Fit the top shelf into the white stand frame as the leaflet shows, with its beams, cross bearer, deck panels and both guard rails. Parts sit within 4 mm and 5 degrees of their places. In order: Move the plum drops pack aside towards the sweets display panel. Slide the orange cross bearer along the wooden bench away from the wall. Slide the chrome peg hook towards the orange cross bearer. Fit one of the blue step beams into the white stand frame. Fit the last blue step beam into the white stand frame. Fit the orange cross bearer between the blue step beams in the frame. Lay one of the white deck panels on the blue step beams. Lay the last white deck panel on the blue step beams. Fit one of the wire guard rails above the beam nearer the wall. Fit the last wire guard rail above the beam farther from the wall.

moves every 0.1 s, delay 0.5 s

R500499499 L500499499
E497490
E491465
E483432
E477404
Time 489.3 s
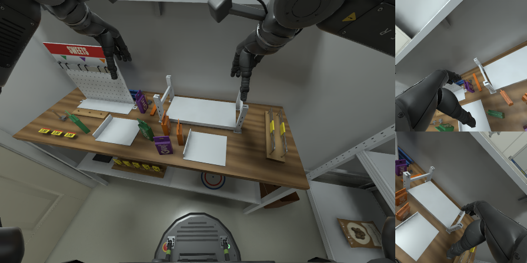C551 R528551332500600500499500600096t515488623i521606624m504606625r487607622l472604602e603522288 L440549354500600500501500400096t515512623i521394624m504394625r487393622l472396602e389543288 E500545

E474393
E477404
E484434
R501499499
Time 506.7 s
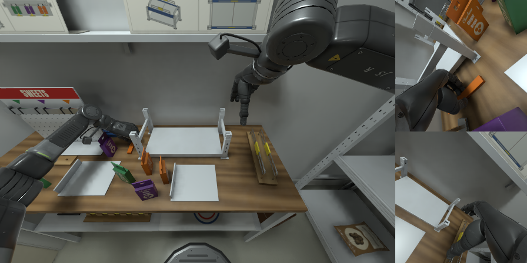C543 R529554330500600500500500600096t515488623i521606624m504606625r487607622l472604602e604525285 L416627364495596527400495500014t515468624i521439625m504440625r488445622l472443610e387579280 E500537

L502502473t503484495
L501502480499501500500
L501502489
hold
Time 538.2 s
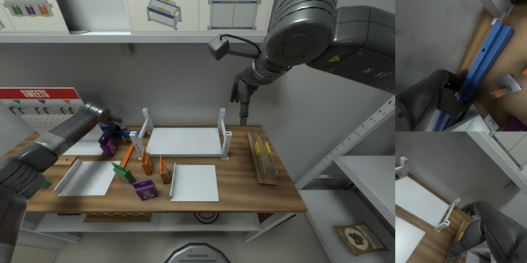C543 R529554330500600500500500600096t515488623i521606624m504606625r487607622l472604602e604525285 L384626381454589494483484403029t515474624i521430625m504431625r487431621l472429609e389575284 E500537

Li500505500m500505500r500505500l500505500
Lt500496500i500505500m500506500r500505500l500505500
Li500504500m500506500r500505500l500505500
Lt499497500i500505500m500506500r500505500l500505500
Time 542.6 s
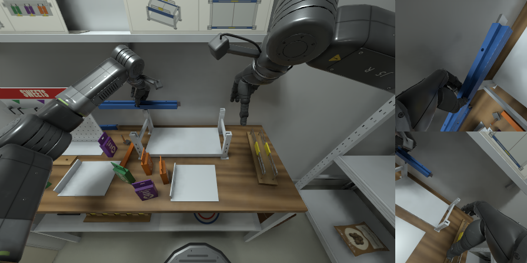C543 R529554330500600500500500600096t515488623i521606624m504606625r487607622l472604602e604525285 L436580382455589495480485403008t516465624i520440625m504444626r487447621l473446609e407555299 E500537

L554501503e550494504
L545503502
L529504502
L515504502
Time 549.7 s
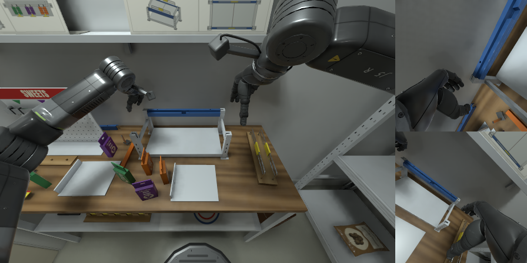C543 R529554330500600500500500600096t515488623i521606624m504606625r487607622l472604602e604525285 L425582379453588509478499402046t515484624i521423626m504423626r487422621l472420610e395559292 E500537

L460538508503501500500e494511491
L470536506
L482530505501500500500
L492522504m500495499
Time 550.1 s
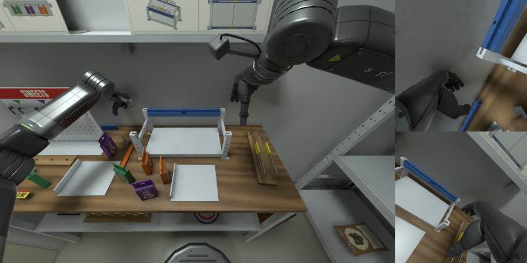C543 R529554330500600500500500600096t515488623i521606624m504606625r487607622l472604602e604525285 L403593385454588513477502403046t515484624i521423626m504423626r487422621l472420610e388564286 E500537

L499513504m500494499
L501506503m500492500
L502502503498499500500m500490500
Lm500490500
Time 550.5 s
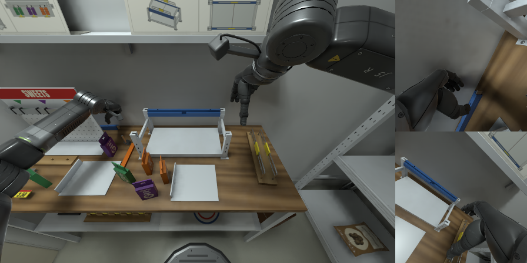C543 R529554331500600500500500600096t515488623i521606624m504606625r487607622l472604602e604525286 L386608389453587517476506403044t515484624i521423626m504427626r487422621l472420610e385570282 E500537

Lm500490500
L503501503m499489501
L504501500m499489501
L505502497497497499500m499489500
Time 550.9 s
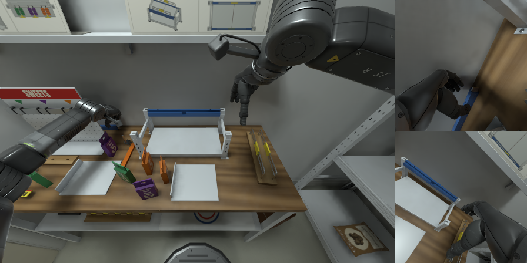C543 R529554331500600500500500600096t515488623i521606624m504606625r487607622l472604602e604525286 L384614390454586519475508403043t515484624i521423626m504428624r487423621l472420610e384572281 E500537

L507502494497494498500
L508501493497491497500
L508500494497488496500m501498500
L507499495498486495500m501504501
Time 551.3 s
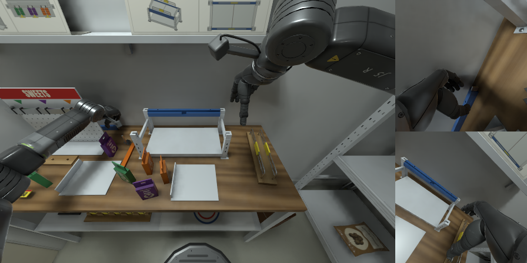C543 R529554331500600500500500600096t515488623i521606624m504606625r487607622l472604602e604525286 L384614389453586519475508403045t515484624i521423626m504424625r487422621l472420610e384572281 E500537

L506500495499486495500m501507500
L505500495499486496500m500507500
L505502495499486495500
L504501496500487496500
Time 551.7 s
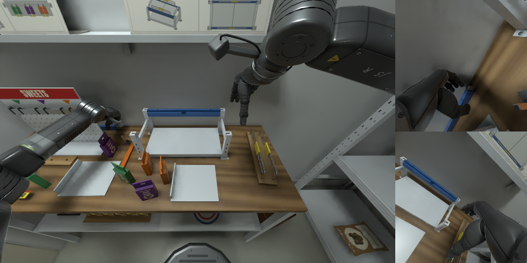C543 R529554331500600500500500600096t515488623i521606624m504606625r487607622l472604602e604525285 L385616386455588513484507401050t515484624i521423626m503415625r487422621l472420610e384573279 E500537

L503501496500490497500
L503499497500494498500
hold
hold
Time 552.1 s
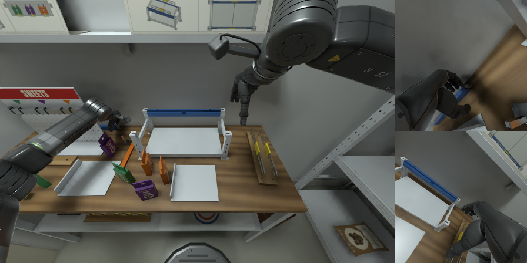C543 R529554330500600500500500600096t515488623i521606624m504606625r487607622l472604602e604525285 L387616384460591503504505400047t515484624i521423626m504422625r487422621l472420610e386573282 E500537

hold
hold
hold
L502498500
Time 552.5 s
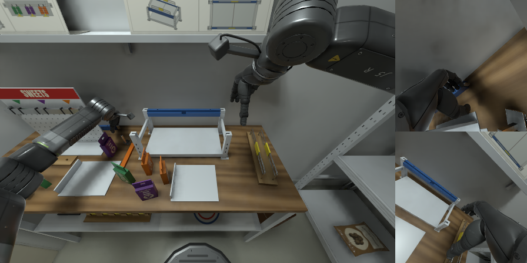C543 R529554330500600500500500600096t515488623i521606624m504606625r487607622l472604602e604525285 L388617382464593498517505402046t515484624i521423626m504423625r487422621l472420610e388574283 E500537

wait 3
Li500499500m500501500
Lt500506501i499492501m500509497r500506498l500502500
Lt500517501i496481501m501525480r501522488l503516497
Lt501522500i495477499m502531460r502534468l506535482
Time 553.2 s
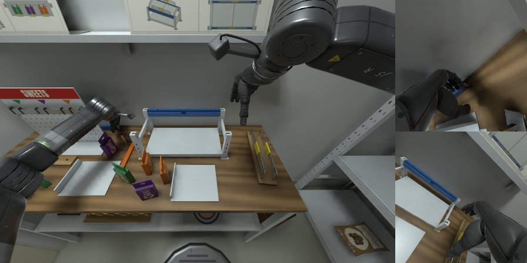C543 R529554330500600500500500600096t515488623i521606624m504606625r487607622l472604602e604525285 L389617383464593498517505402046t515484624i521423626m504423625r487422621l472420610e388574283 E500537

Lt500522498i495481497m502520461r502528455l506537460
Lm501508475r502514463l503522457
Lm500501489l501504471
Lm500501494l500500491
Lm500500496r500500495l500499496
hold
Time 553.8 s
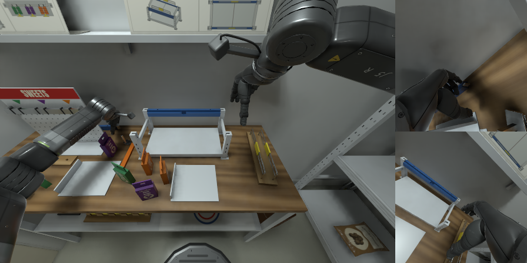C543 R529554330500600500500500600096t515488623i521606624m504606625r487607622l472604602e604525285 L389617383464593498517505402058t515499626i518404627m505449603r488446607l476440605e388574283 E500537

Lr500500498
Lr500500499
hold
hold
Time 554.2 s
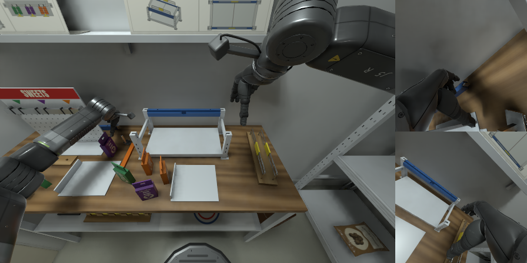C543 R529554330500600500500500600096t515488623i521606624m504606625r487607622l472604602e604525285 L389617383464593498517505402071t515512623i515396624m506456578r490460570l479461562e388574283 E500537

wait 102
L500501499500502501500
L498503499500503501500
L496507500500504501500
L495510500501504501500
L497514500
L499514499
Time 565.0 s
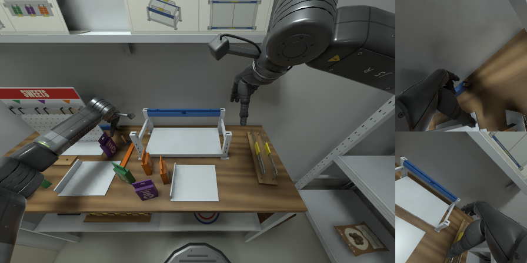C543 R529554330500600500500500600096t515488623i521606624m504606625r487607622l472604602e604525285 L389617383464593498517505402071t515512623i515396624m506456575r490460566l478461560e388574283 E500537

L501512500500501500500
L501509499
hold
hold
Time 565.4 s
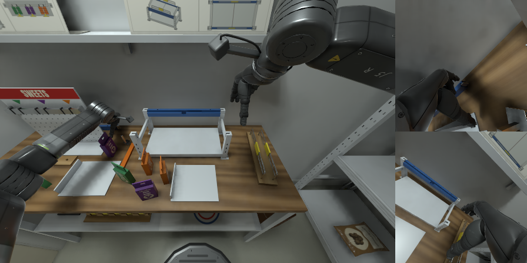C543 R529554330500600500500500600096t515488623i521606624m504606625r487607622l472604602e604525285 L387621383462593501511505401071t515512623i515396624m506456575r490460566l478461560e388575282 E500537

hold
Lt500490501i500505501
hold
Lt500491501i500501500
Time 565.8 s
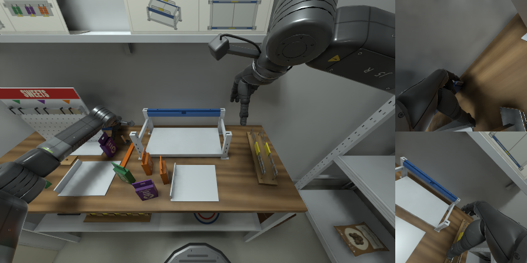C543 R529554330500600500500500600096t515488623i521606624m504606625r487607622l472604602e604525285 L387626383462593501510505401071t515512623i515396624m506456575r490460566l478461560e388577282 E500537

Lt500493501i500495499
Lt500493500
Lt500495500
Lt500496500
Lt500495500
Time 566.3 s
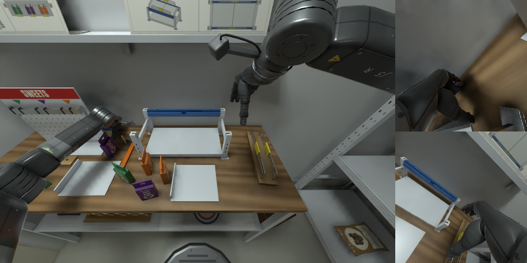C543 R529554330500600500500500600096t515488623i521606624m504606625r487607622l472604602e604525285 L387626383462593501510505401060t515505624i515402626m506456575r490460566l478461560e388578282 E500537

hold
Lt500496500
Lt500496500
Lt500496500
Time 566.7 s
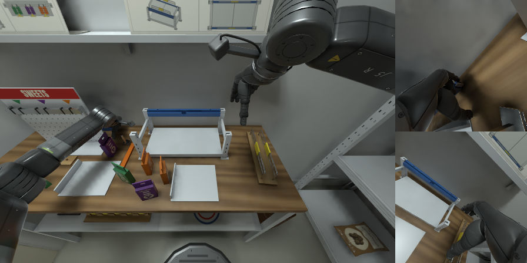C543 R529554330500600500500500600096t515488623i521606624m504606625r487607622l472604602e604525285 L387626383462593501510505401054t515496624i515398625m506456575r490460566l478461560e388578282 E500537

Lt500496500
Lt500497500
Lt500497500
hold
Lt500498500
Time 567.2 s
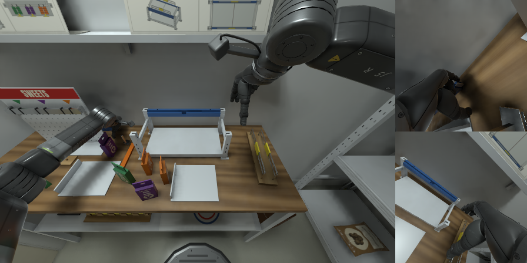C543 R529554330500600500500500600096t515488623i521606624m504606625r487607622l472604602e604525285 L387626383462593501510505401049t515491624i515398625m506456575r490460566l478461560e388578282 E500537

Lt500498500
hold
Lt500498500
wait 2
Lt500503500
Lt500498500i500507502m500500499
Lt500501500i500504501
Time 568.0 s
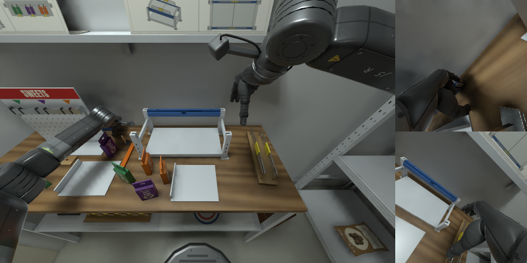C543 R529554330500600500500500600096t515488623i521606624m504606625r487607622l472604602e604525285 L387626383462593501510505401042t515484624i515398625m506456575r490460566l478461560e388578282 E500537

Lt500499500i500505500
Lt500499500
Li500503499m500500501
Li500504500
Lt500499500i500505500
Lt500499500i500506500
Lt500499500i499500500
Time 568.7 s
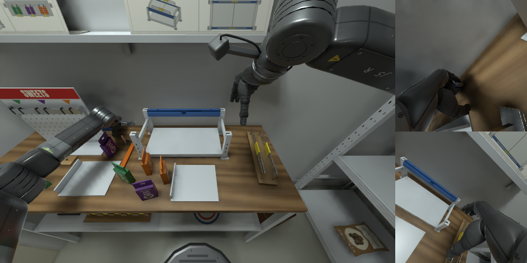C543 R529554330500600500500500600096t515488623i521606624m504606625r487607622l472604602e604525285 L387626383462593501510505401039t515484624i515403626m506456574r490460566l478461560e388578282 E500537

Lt500499500i500498500
Lt500498500
hold
Lt500498500
Lt500498500
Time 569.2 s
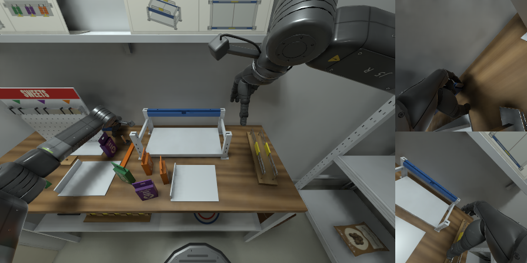C543 R529554330500600500500500600096t515488623i521606624m504606625r487607622l472604602e604525285 L387626383462593501510505401035t515482625i515409625m506456575r490460566l478461560e388577282 E500537

Lt500498500
Lt500498500
Lt500498500
Lt500498500
Lt500498500
Lt500498500
Lt500498500
Lt500498500
Lt500497500
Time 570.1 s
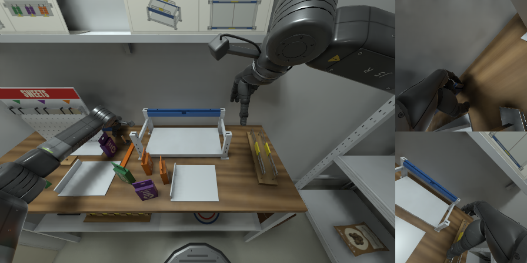C543 R529554330500600500500500600096t515488623i521606624m504606625r487607622l472604602e604525285 L387626383462593501510505401031t515478625i515408625m506456575r490460566l478461560e388578282 E500537

hold
Lt500497500
Lt500497500
Lt500497500
Lt500497500
L500498499t500497500
hold
Lt500498500
L500498499t500498500
